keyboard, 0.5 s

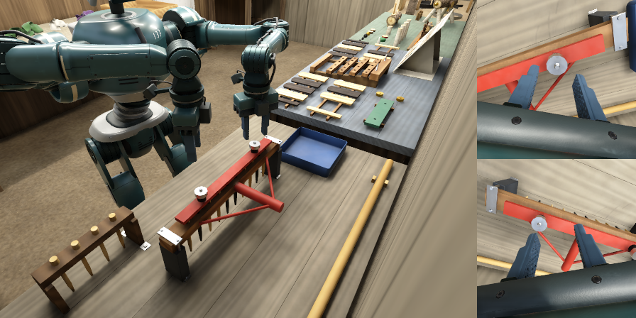R -105 410 567, 1 100 0, 5 0 100, 46. L 45 465 722, 1 100 1, 92 -1 39, 46. Base. Camera 702, 0 61 79, 100 1 0

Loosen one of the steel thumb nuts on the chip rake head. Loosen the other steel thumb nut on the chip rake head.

R> d9 f19 s26 i1 e54 L> f1
